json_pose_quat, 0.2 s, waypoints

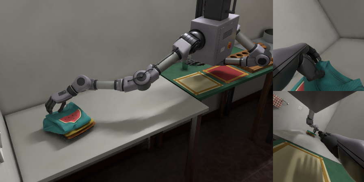R 108 -39 862, 9 60 -80, 36 72 59, 29, tips 55 104 74, 30 143 97, 5 154 102, -20 144 98, -44 122 85. L 425 909 899, 17 33 -93, -41 -83 -37, 34, tips 15 -23 124, 23 -71 125, 5 -72 125, -13 -72 122, -33 -73 109. Base. Camera -676 1438 1703, 58 -63 -52, -74 -67 -2
{"right": {"position": [0.108, -0.039, 0.862], "rotation": [0.016, -0.191, -0.928, -0.318], "gripper": 0.029, "thumb": [0.055, 0.104, 0.074], "index": [0.030, 0.143, 0.097], "middle": [0.005, 0.154, 0.102], "ring": [-0.020, 0.144, 0.098], "little": [-0.044, 0.122, 0.085]}, "left": {"position": [0.425, 0.909, 0.899], "rotation": [0.185, -0.956, 0.222, -0.045], "gripper": 0.034, "thumb": [0.015, -0.023, 0.124], "index": [0.023, -0.071, 0.125], "middle": [0.005, -0.072, 0.125], "ring": [-0.013, -0.072, 0.122], "little": [-0.033, -0.073, 0.109]}, "base": [0.000, 0.000, 0.000]}

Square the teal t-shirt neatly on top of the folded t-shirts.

{"right": {"position": [0.108, -0.039, 0.863], "rotation": [0.013, -0.197, -0.926, -0.322], "index": [0.030, 0.143, 0.098], "middle": [0.005, 0.153, 0.102], "ring": [-0.020, 0.144, 0.099]}, "left": {"position": [0.429, 0.909, 0.896], "rotation": [0.184, -0.966, 0.177, -0.033], "gripper": 0.026, "thumb": [0.015, -0.027, 0.124], "index": [0.023, -0.067, 0.125], "middle": [0.005, -0.069, 0.125], "ring": [-0.013, -0.068, 0.122], "little": [-0.032, -0.068, 0.109]}}
